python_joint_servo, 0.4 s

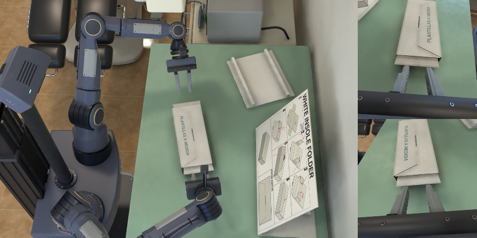R joints 37 49 73 77 -17 77 -71, 503 -93 84, -12 76 -64, 99 16 0, 32. L joints 67 23 57 87 12 79 -96, 443 278 84, 12 -75 -64, -99 -16 0, 30. Torso joints 270. Base. Camera 530 -840 1602, -6 54 -84, 100 3 -5
right.servo_j([0.653, 0.862, 1.271, 1.348, -0.296, 1.352, -1.233])
right.gripper.move(0.032)
left.servo_j([1.171, 0.393, 1.001, 1.524, 0.202, 1.382, -1.684])
left.gripper.move(0.030)
torso.move(0.270)
base.move(0.000, 0.000, 0.000)

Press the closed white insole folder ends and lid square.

right.servo_j([0.652, 0.861, 1.270, 1.352, -0.297, 1.346, -1.230])
right.gripper.move(0.029)
left.servo_j([1.169, 0.394, 0.999, 1.524, 0.200, 1.383, -1.682])
